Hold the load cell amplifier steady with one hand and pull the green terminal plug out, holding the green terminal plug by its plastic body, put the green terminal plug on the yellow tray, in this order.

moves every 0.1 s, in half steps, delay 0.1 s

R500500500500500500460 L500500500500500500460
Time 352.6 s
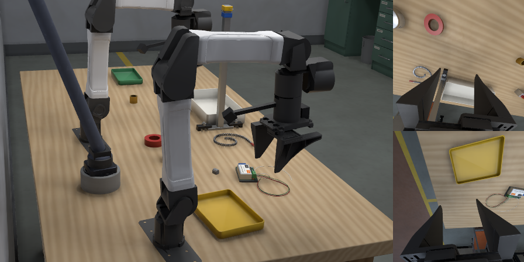C522 R547632523500600501457499590075 L486634667500600499456501590075

R500506508500504500460 L505508489496496493460
R503516523499510501467 L511518472493492482460
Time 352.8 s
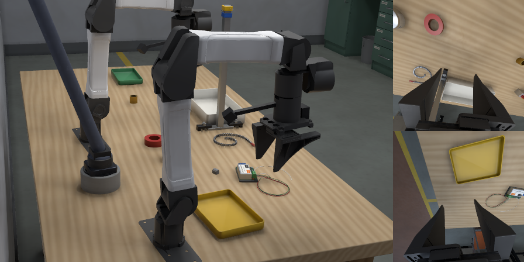C522 R547632523500600501457499590056 L486634667500600499456501590060

R503524540499516501500 L515532442485488472460
R505532558499520501500 L514544411478484462465
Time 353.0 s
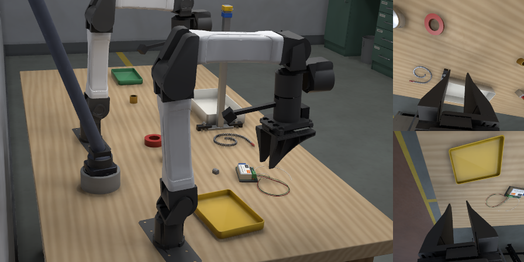C522 R547632523500600501457499590034 L486635666501600498455502589024

R505542572499524501500 L524542384472482457500
R504546579497526500500 L540538361465484452500
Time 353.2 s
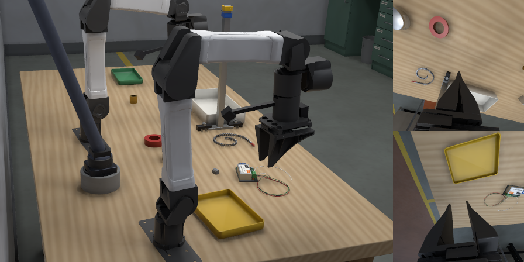C522 R547633527500600501459499591034 L485639661506600494453508588000

R510542588497528497500 L564536353461486457500
R516532596501528493500 L587534353457488461500
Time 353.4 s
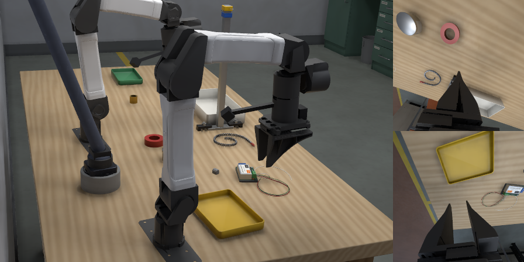C522 R547636532499600501463499593034 L485641652514598489452517586000

R519528602503528491500 L614524360454490464500
R520528603503528491500 L639506370454492464500
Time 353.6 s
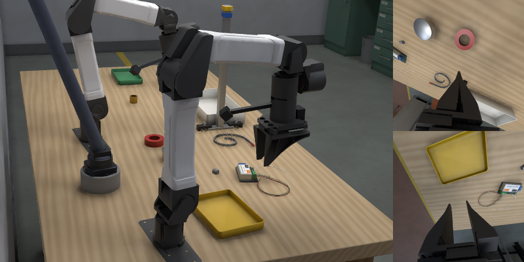C522 R547638537499600501466499594034 L488644643521596481453527584000

R520528606503528491500 L654496376456492465500
R520530606503528491500 L659496379454494470500
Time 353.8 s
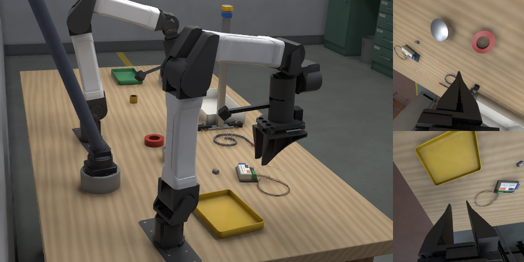C522 R547640545499600502475498597034 L497645633529591471455539580000

R520534603501528493500 L658494377454496472500
R517536600503528494500 L656486376453496471500
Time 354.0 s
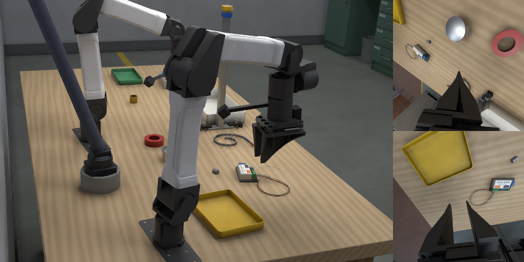C522 R547642549500600501474499596034 L503647628530589466456545577000

R519536599503528494500 L652484372453496471500
R519536599503528494500 L644488369453494474500
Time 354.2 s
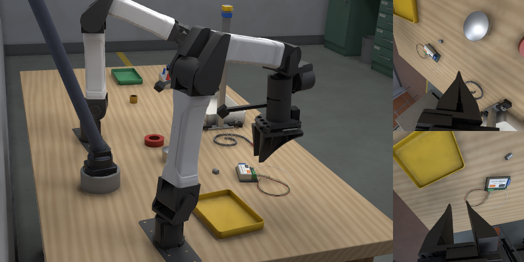C522 R547644555500600500478500597034 L512647621534584458458553573000

R517538600503526494500 L636496368456494477500
R517544600503524494500 L629504369457494481500
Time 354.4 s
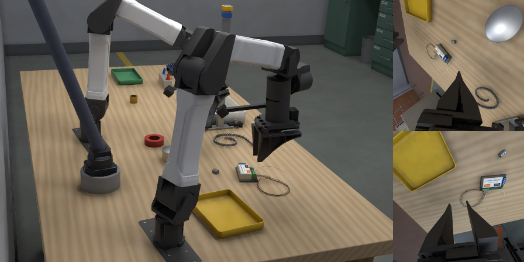C522 R548646561500600500482500598034 L520648613538579452460561568000

R517546594503522494500 L622514376463494484500
R517548586 L614524388471492486500
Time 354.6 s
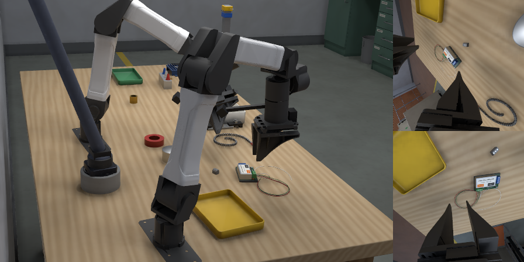C522 R548649566501600500486500599034 L527649605540574446461567563000

R520546575 L600530399
R521544562 L583532414486494492500
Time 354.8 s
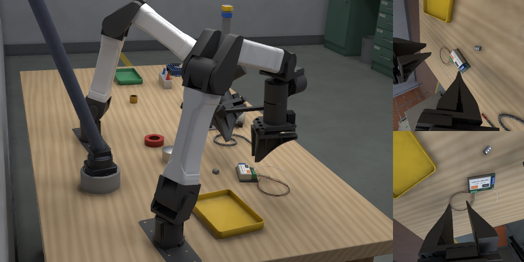C522 R548652571500600500489500599034 L533652598541570442461571559000

R516544544500508497500 L565530430490496493500
R506548523496506501500 L551524447494498494500
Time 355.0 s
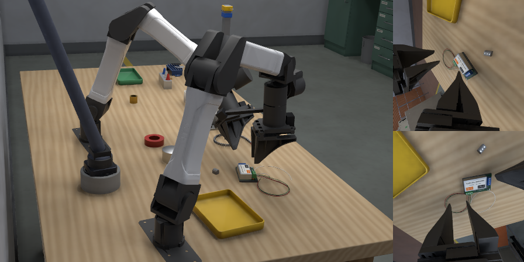C522 R549655575501600500491500600034 L538655591542568440461573556000

R502542510494504503500 L538518464
R500534506 L531510477499498496500
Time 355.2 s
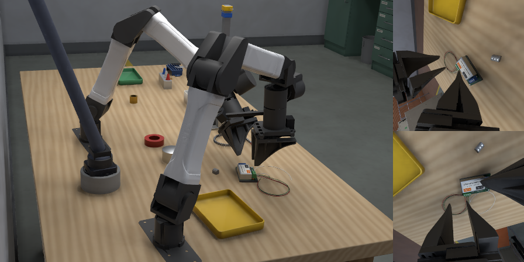C522 R549657576500600500492500600034 L539657588542567439461574555000

hold
hold
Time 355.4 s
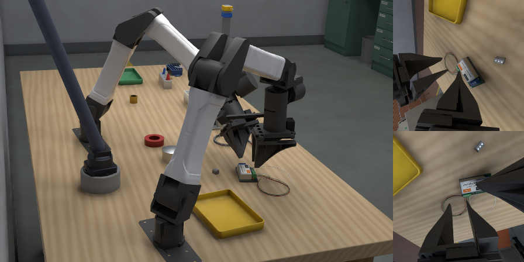C522 R549658576500600499492501600034 L540658587542567439461574555000

R499518501 L520500494
R503514508499500499500 L521504501500502494500
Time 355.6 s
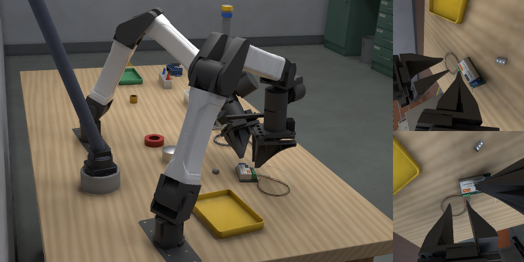C522 R549658576500600500492500600034 L541657587542567439462574555000

R509512517500502497500 L524510507498504493500
R510514521 L531522511
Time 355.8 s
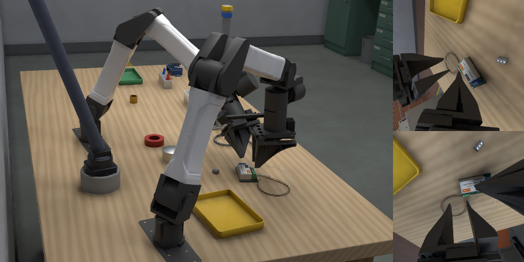C522 R549658576500600500492500600034 L541657587543567439462574555000

R512518525 L534534514498506493500
R513520529501504496500 L524548515499504499500
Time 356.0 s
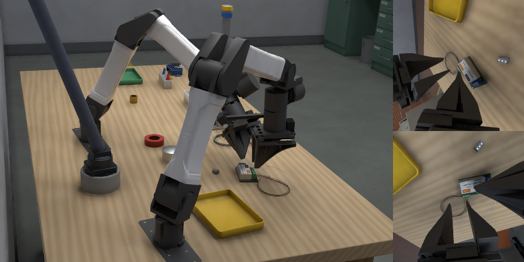C522 R549659577500600499492501600034 L542658587543567439462575555000

R513522532503504497500 L512558517500502503500
R509522534504504499500 L503554511499502504500
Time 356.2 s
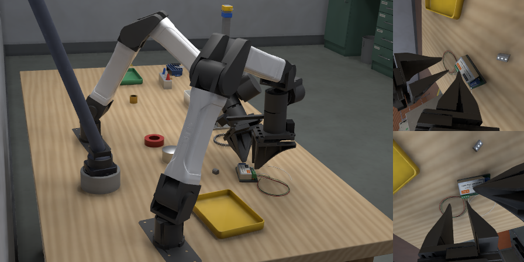C522 R549660578500600499492501600034 L543662589542567439462574555000

R506522534504504501500 L497546506499502504500
R505522532 L490546504500502506500
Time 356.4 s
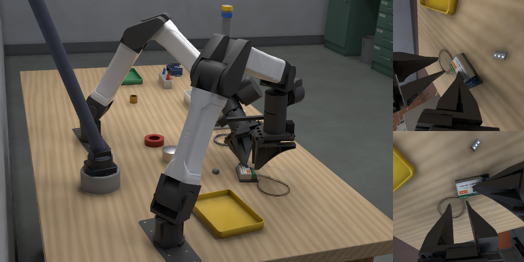C522 R549661579500600499493501600034 L544664589541568439461574556000

R505522532504502501500 L482552507504502510500
R505520530 L468570513510500518500
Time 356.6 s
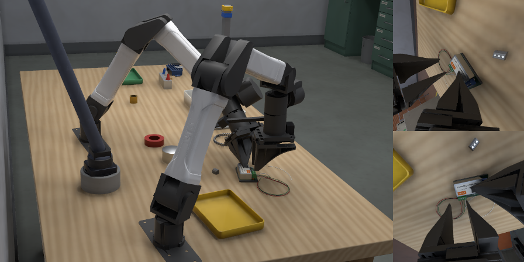C522 R549662580499600499493501600034 L544665589542567439462574555000

R503518525503502500500 L452594521517500525500
R502516524 L437612525523498534500
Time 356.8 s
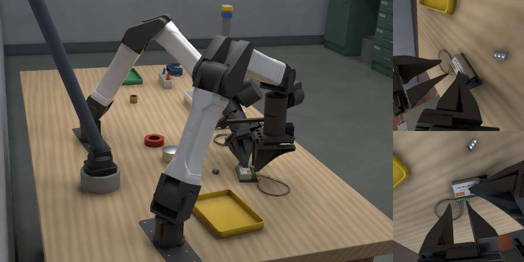C522 R549663581499600499493501600034 L544665589542567439462574555000

R503512523503502500500 L426628531527498538500
L421630532529498539500
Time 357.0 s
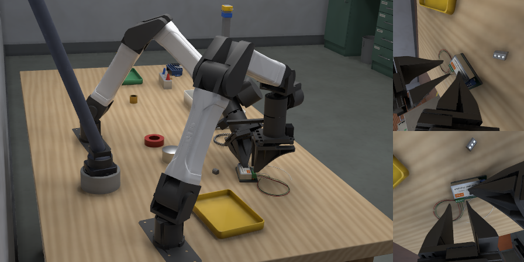C522 R549664581499600499493501600034 L544666589542567439462574556000

hold
hold
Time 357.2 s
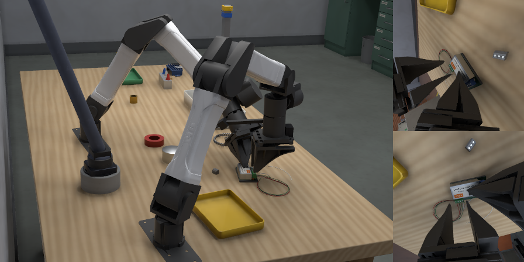C522 R549664582499600499493501600034 L543666589542567439463574556000

hold
R500520511501502501500
R497532506500502503500
R500542503499502504500
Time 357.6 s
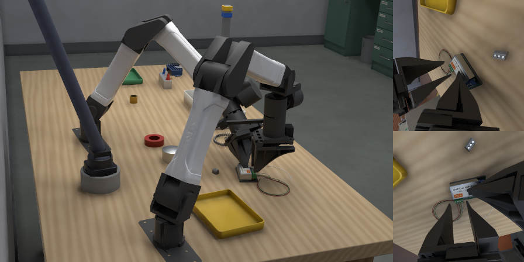C522 R549664582499600499493501600034 L543666589542567438463574556000

R501548499499504504500
R498548493
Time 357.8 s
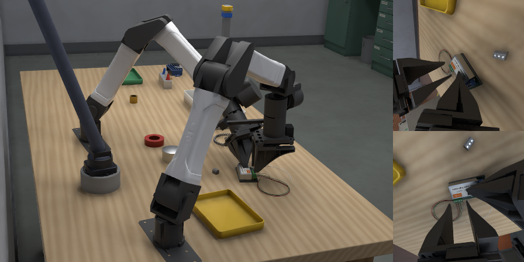C522 R550665582499600500493500600034 L543666589542567438463574556000

R496544493496504507500
hold
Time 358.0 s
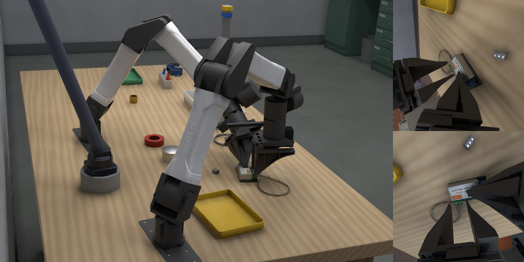C522 R550667582498600499494501600034 L543666589542567438463574556000

hold
hold
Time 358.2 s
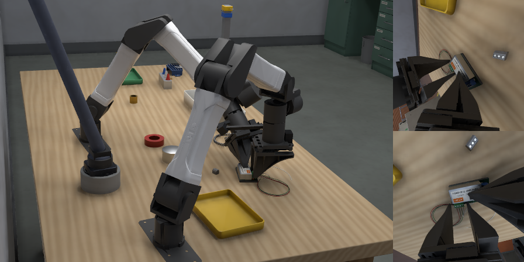C522 R550668581498600498494501600034 L543666589542567438463574556000

hold
R499518499497502503467 L405650544538496550500
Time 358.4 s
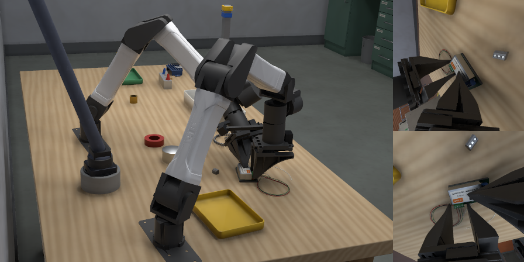C522 R550669582498600499494501600034 L543666589542567438463574556000

L386672551543496559500
L365694562551496568500
L346714570558496575500
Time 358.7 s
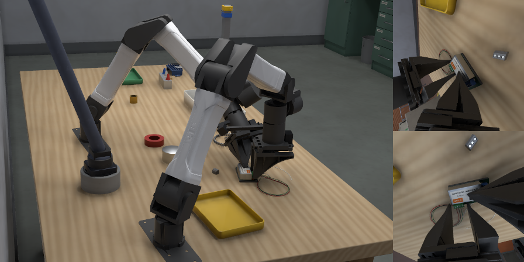C522 R550669581498600499494501600032 L543666589542567439463574556000

L326734582564496584500
R499512499500502503500 L309750591571496591500
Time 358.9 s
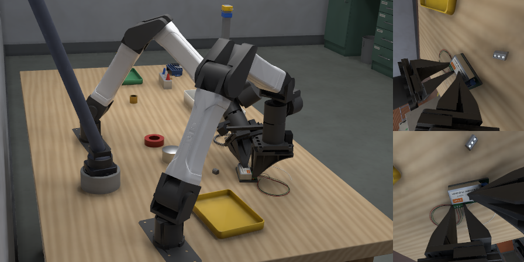C522 R550669581498600499494501600020 L542668589541568439462573556000

R500482503506502500500 L308750592
R503448508511500497500 L308748592571498591500
R500430511515500496500
R497418514
R496410518518500495500
R496402521521500495500 L311738592
R496398521523500494500
R496394521
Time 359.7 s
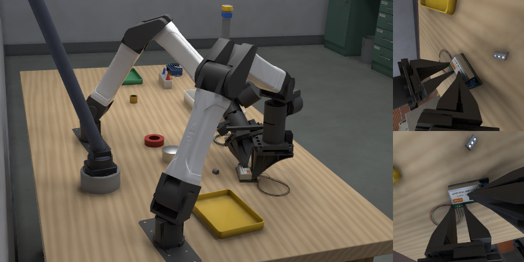C522 R549668581497600499494501600020 L542668589540569439461573556000

R496394521524500495500
R496394524524500495500 L315734591569498587500
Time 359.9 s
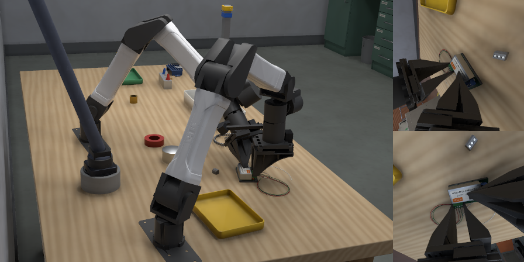C522 R549666581498600499494501600020 L542669589540569439461573556000

R496416518 L333718583562498580500
R493454507 L355698572555496570500
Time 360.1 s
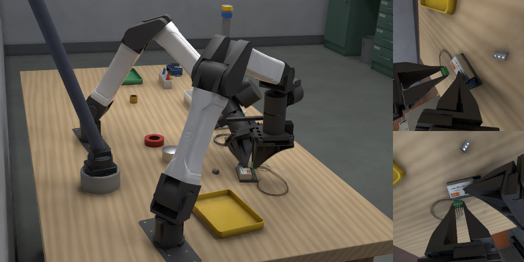C522 R550657584501600507494493600020 L542668589540568439461573556000

L377678561548496563500
L396660553540496553500
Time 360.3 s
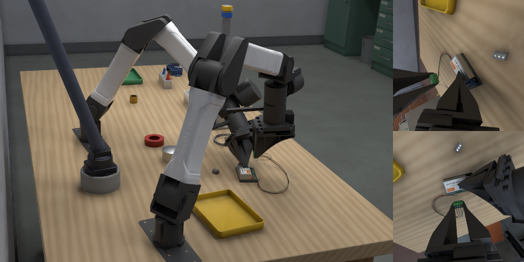C522 R550655584501600509494491599020 L542667589541568439462573556000

L414636542533496546500
R497486503 L428614537527498538500
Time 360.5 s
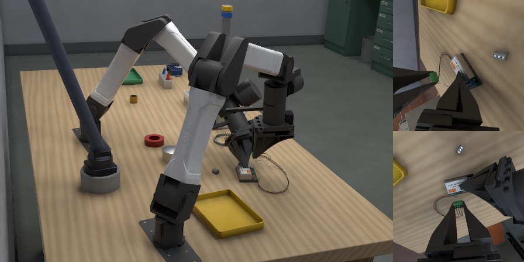C522 R549655584500600508494492599020 L543667589541568439462574556000

L428614534527498538500
hold
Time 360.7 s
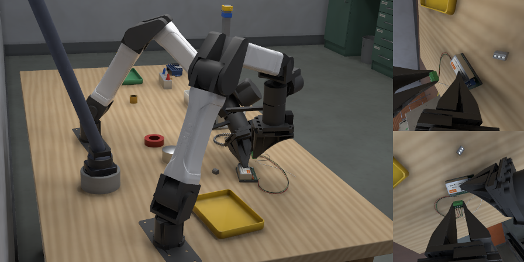C522 R549655584500600508494492599020 L543666589542567438463575555000

hold
R498488484503498497500 L445592528522498529500
R492490462501498493500 L461564520514498520500
R481490431498496493500 L478534515509498511500
R464490402497496494500 L486506512503500503500
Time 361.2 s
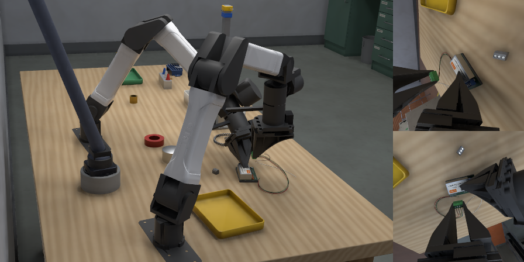C522 R549655583500600508494492599020 L543666589542566438463575555000

R456488379494496494500 L475484517501502504500
R448490369493496496500 L457464528503506506500
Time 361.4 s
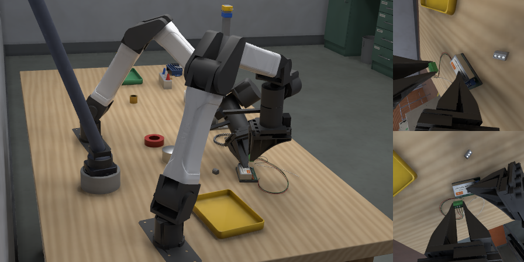C522 R546656578499600506493494600020 L544665589542566438463575555000

R435494357490496499500 L434442545
R424494348489494503500 L419420564502506507540
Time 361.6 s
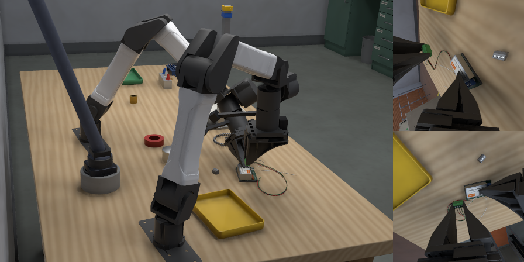C522 R543655570500600505493495600020 L543665589542566438463575555000

R421498346489494503500 L414404578500506503540
R423500350490494502500 L411404583499504501540
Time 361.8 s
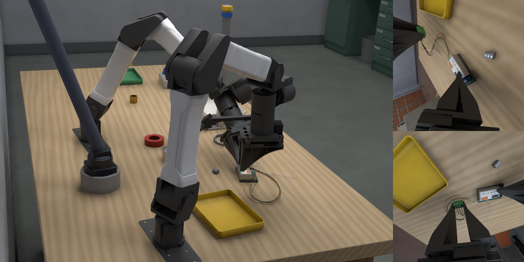C522 R538655560499600503494497600020 L539662592540568439462574556002

R431512364493494499500 L415420576497504503540
R443524384496494496500 L420440565499504504533
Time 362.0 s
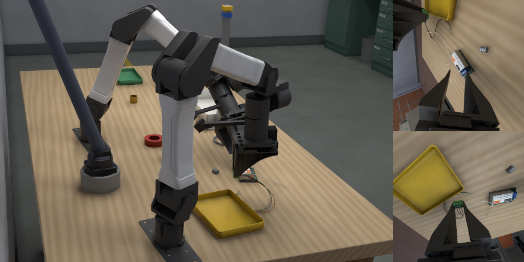C522 R533655551499600501494499600020 L536655598542567439463574556042

R457540406497496494500 L433458549497504506500
R469548426 L447470538
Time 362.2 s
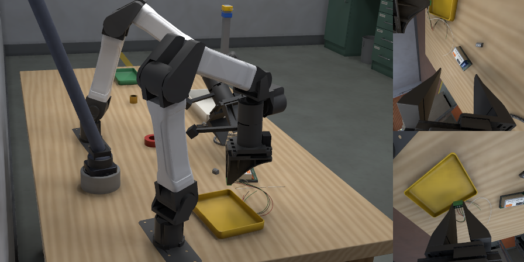C522 R529655542499600500494500600020 L532649604543567439464575556075

R479548447497498497500 L461480523497502503500
R488542466500498497500 L471486513
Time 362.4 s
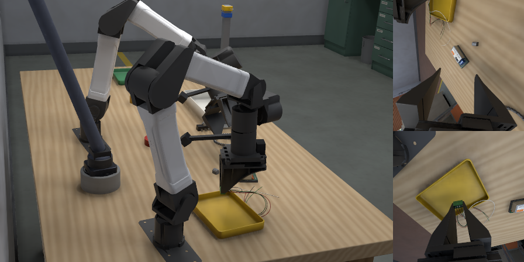C522 R524659535498600498494502600020 L528647607542567439463574556075

R497530480500498497500
hold
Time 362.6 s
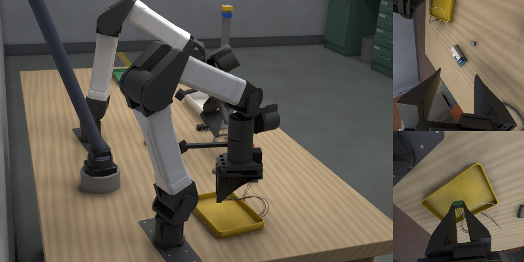C522 R523661533498600498494502600020 L527646608542567439463574556075

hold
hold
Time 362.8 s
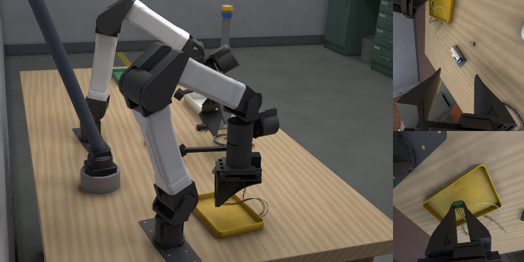C522 R523663532497600497494502600020 L527646608542567439463574556075

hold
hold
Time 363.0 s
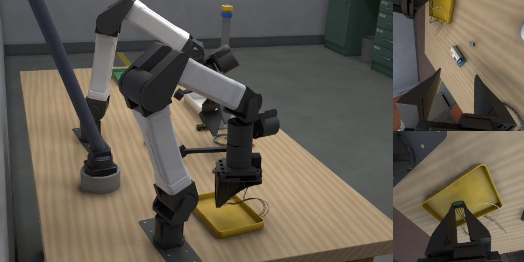C522 R523663532498600498494502600020 L527646608542567439463574556075

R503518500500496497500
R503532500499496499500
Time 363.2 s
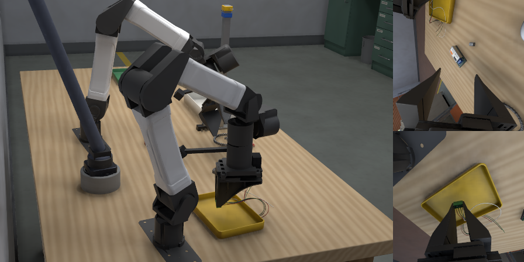C522 R523663532498600498494502600020 L527646608542567439463574556075

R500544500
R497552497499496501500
